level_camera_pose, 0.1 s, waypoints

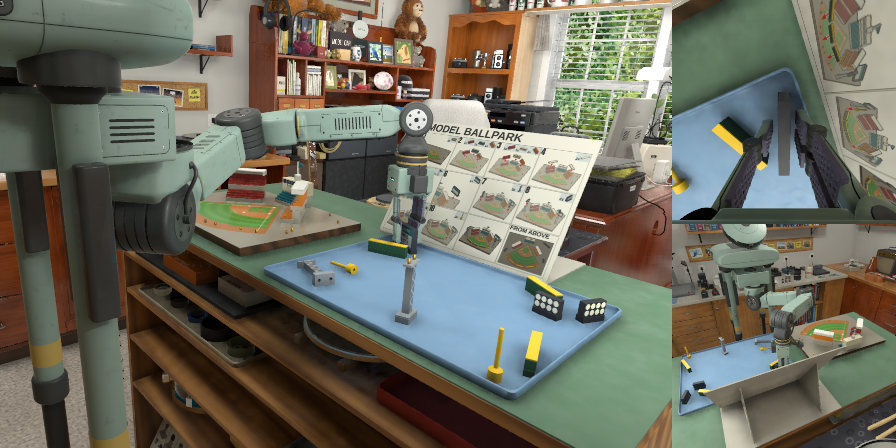R 167 312 1045, 0 100 0, 94 0 35, 28. Base. Camera 349, 1 27 96, 100 -5 0
R542578511500600500594500535028 B500500500

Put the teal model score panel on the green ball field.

R542578511500600500593500536008
